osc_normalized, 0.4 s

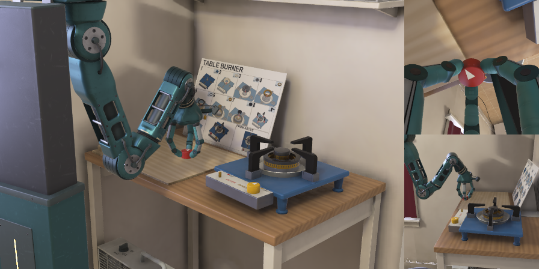R 414 -72 100, 1 -1 -100, -95 -32 -1, 26, tips 0 -21 151, 19 11 151, -19 11 151. Base. Camera -923 -949 646, 81 50 -29, 52 -85 0

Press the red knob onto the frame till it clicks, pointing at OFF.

[-0.139, -0.565, 0.058, -0.016, -0.023, -0.193, 0.85, 0.000, 0.000, 0.000, 0.000, 0.000, 0.000, 0.000, 0.000, 0.000, 0.000, 0.000, 0.000]
